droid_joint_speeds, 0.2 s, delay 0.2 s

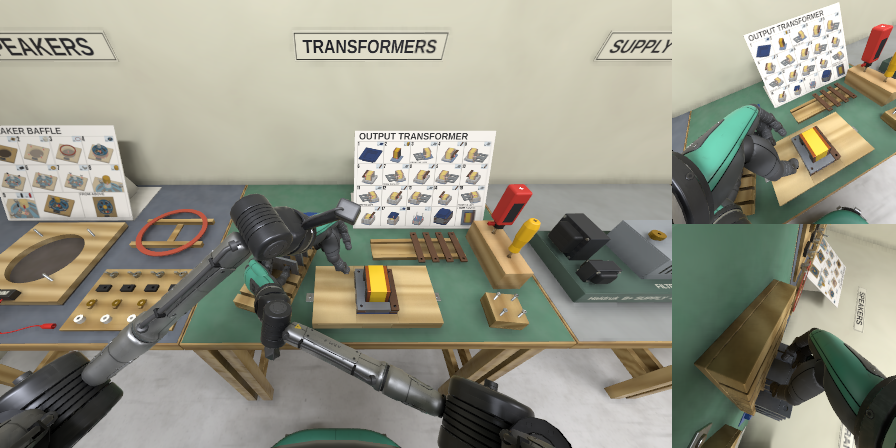R joints 25 -2 -67 78 -42 -45 -4, 488 154 53, 87 -27 -42, 29 96 -1, 25, tips 15 19 124, 15 75 126, 6 44 74, -10 40 66, -21 39 59. L joints 29 27 -42 128 28 -82 60, 404 -20 203, -5 -42 -90, -99 13 0, 26, tips 15 -18 125, 15 -75 126, 6 -43 74, -10 -40 66, -22 -39 60. Torso joints 343. Base. Head 0 42. Camera 100 0 584, 72 0 -70, 0 -100 0

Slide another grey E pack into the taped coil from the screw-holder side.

[0.01, -0.01, 0.00, -0.03, -0.01, 0.02, 0.01, 0.74, 0.000, 0.000, 0.000, -0.004, 0.005, 0.000, 0.000, 0.000, 0.000, 0.000, 0.000, 0.000, 0.000, 0.000, 0.000, 0.00, 0.00, 0.00, 0.00, 0.00, 0.00, 0.00, 0.73, 0.000, 0.000, 0.000, 0.000, 0.000, 0.000, 0.000, 0.000, 0.000, 0.000, 0.000, 0.000, 0.000, 0.000, 0.000, 0.000, 0.000, 0.000, 0.00, 0.00, 0.00]
